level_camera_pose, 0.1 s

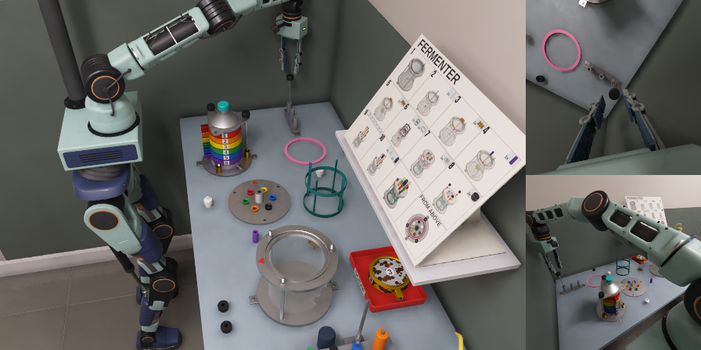R 99 846 1549, 1 100 -1, -83 1 55, 40. Base. Camera 1065, 0 67 75, 100 0 0
R525712637501600499417501555040 B500500500

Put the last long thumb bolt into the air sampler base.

R525717638501600498417502555040
